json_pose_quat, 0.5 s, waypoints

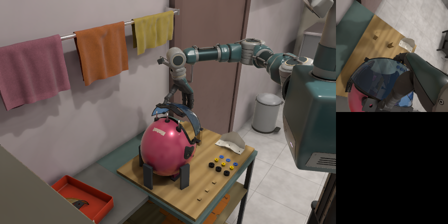R 465 -397 1066, 24 42 -88, -57 -67 -48, 96, tips 15 -22 118, 21 113 120, 4 113 122, -13 117 116, -28 105 102. Base. Camera 330 646 1639, 14 -86 -50, -99 -16 0
{"arm": {"position": [0.465, -0.397, 1.066], "rotation": [0.245, -0.912, 0.325, -0.044], "gripper": 0.096, "thumb": [0.015, -0.022, 0.118], "index": [0.021, 0.113, 0.120], "middle": [0.004, 0.113, 0.122], "ring": [-0.013, 0.117, 0.116], "little": [-0.028, 0.105, 0.102]}, "base": [0.000, 0.000, 0.000]}

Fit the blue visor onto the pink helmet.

{"arm": {"position": [0.475, -0.375, 1.065], "rotation": [0.238, -0.915, 0.321, -0.045], "thumb": [0.012, -0.016, 0.119], "index": [0.020, 0.107, 0.123], "middle": [0.004, 0.108, 0.123], "ring": [-0.012, 0.108, 0.119]}}
